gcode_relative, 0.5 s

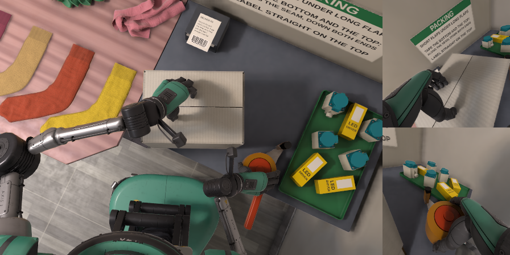R 287 -333 47, 33 -16 -93, -16 -98 11, 96, tips 15 -7 124, 21 115 119, 4 109 125, -13 105 121, -28 103 103. L 441 -87 249, -4 -13 -99, -86 50 -3, 60, tips 15 -9 124, 21 -84 125, 4 -85 125, -13 -85 122, -28 -87 109. Base. Camera 269 -131 1199, 12 2 -99, 8 -100 -1

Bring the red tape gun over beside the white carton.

T1 G91 G1 X-0.5 Y0.2 Z-13.0 A0.0 B0.0 C0.0 S88.6
T2 G91 G1 X0.0 Y0.0 Z0.0 A0.0 B0.0 C0.0 S61.5
T2 M100 (middle) 0.0 1.0 -0.6
